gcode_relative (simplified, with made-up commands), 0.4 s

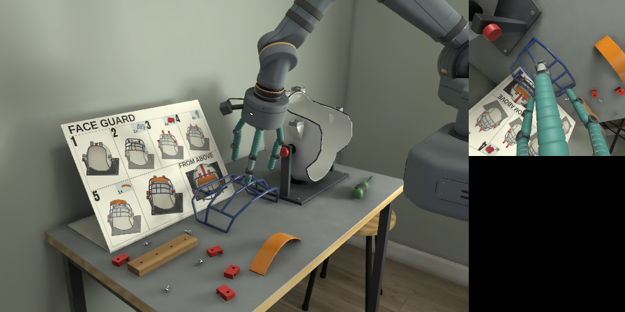R 553 33 139, 30 -11 -95, -95 -4 -30, 94. Camera -15 760 472, 62 -72 -31, -76 -65 0

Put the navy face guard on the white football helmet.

G91 G1 X7.0 Y-3.1 Z-23.8 A0.1 B-0.2 C0.0 S94.0
